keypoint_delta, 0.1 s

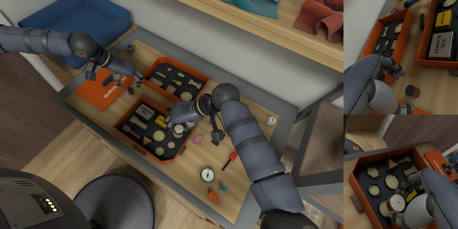R 51 566 236, 0 100 -1, -100 0 7, 30, tips 16 24 124, 24 69 126, 6 68 125, -10 42 58, -22 41 53. L -151 577 429, 0 100 0, -99 0 -13, 53, tips 15 -12 125, 24 -81 126, 6 -81 125, -10 -40 66, -22 -39 59. Base. Camera 642, 4 89 46, 100 -4 0

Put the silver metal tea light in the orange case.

R499518500486500503516500501t501507499i499496499m500498499r500500500l500500500 L500500499496499499505499500t500500500i500500500m500500500r500500500l500500500 B500500500
